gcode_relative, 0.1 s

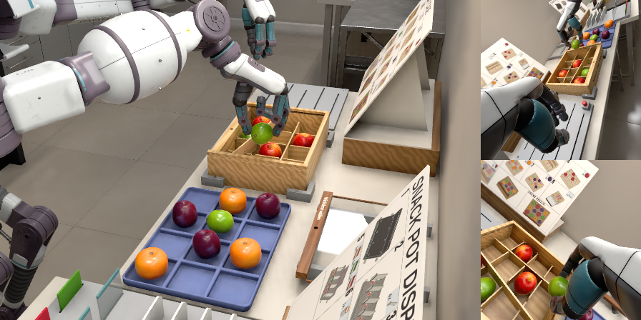R 874 36 934, 0 0 -100, 98 18 0, 24, tips 22 27 153, 22 87 155, 8 56 78. L 745 435 960, 0 0 -100, -71 71 0, 16, tips 22 -40 153, 34 -76 155, 9 -76 154. Base. Camera 1154 -966 1459, -27 82 -50, 95 31 -1

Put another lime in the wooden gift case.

T1 G91 G1 X-0.2 Y1.1 Z-8.2 A0.0 B0.0 C0.0 S8.6
